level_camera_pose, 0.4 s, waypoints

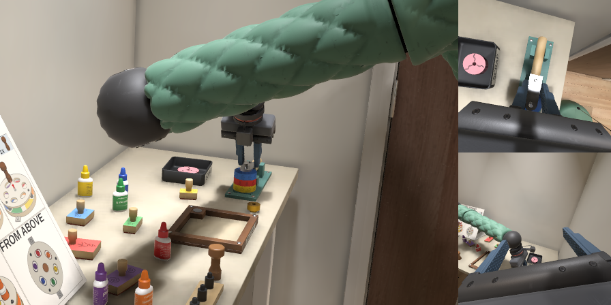R 256 172 1651, -100 7 -4, -6 -37 93, 110. L 81 509 1634, 10 91 39, 97 0 -24, 25. Base. Camera 580, 2 29 96, 100 -7 0
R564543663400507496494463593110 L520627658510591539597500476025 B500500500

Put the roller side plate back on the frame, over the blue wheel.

L520627659510591539597500476040
